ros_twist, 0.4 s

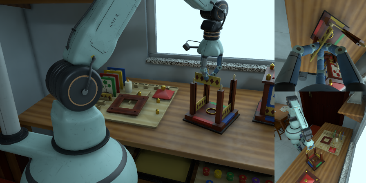R 454 -292 227, -3 3 -100, 94 -35 -4, 1, tips 0 -10 146, 6 5 145, -6 5 146. Base. Camera -539 -408 660, 82 35 -45, 36 -93 -6

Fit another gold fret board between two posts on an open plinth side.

twist: {linear: {x: 0.000, y: -0.001, z: -0.028}, angular: {x: 0.00, y: 0.00, z: 0.00}}
gripper: {position: 0.000}
thumb: {thumb_x: 0.000, thumb_y: 0.000, thumb_z: 0.000}
index: {index_x: 0.000, index_y: 0.000, index_z: 0.000}
middle: {middle_x: 0.000, middle_y: 0.000, middle_z: 0.000}
cmd_vel: {linear: {x: 0.000, y: 0.000}, angular: {z: 0.000}}
